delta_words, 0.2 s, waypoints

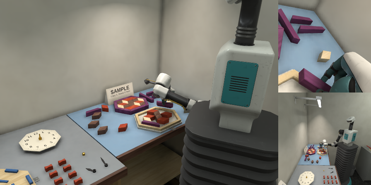R 169 652 1373, 3 100 8, 34 -9 94, 6, tips 15 33 124, 15 63 125, 7 45 63, -10 43 56, -22 41 51. Base. Camera 730, 1 39 92, 100 -2 0

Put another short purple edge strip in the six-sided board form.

R down 2 away 1 tipaway 0 close 6t501511497i502490497m500500500r500500500l500500500 B500500500
